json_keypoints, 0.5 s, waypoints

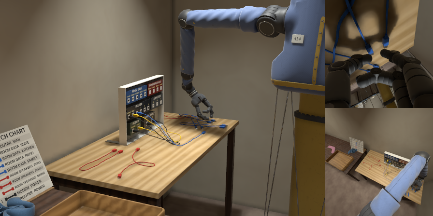R -179 -815 870, -25 59 -77, -88 18 43, 0, tips 0 -28 174, 15 13 178, -15 -25 119. Base. Camera 1989 820 1573, -70 -68 -23, -69 72 0
{"arm": {"points": [-148.2, -885.9, 962.5, -169.8, -817.2, 866.0, -187.5, -813.5, 874.7], "thumb": [0.0, -27.7, 173.6], "index": [15.2, 12.5, 178.0], "middle": [-15.2, -25.4, 118.8]}, "base": [0.0, 0.0, 0.000]}

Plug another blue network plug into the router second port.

{"arm": {"points": [-146.9, -884.0, 957.5, -169.2, -816.2, 860.6, -187.1, -812.5, 869.3], "thumb": [0.0, -27.5, 173.8], "index": [15.2, 13.1, 178.0], "middle": [-15.2, -25.4, 118.6]}, "base": [0.0, -0.1, 0.000]}
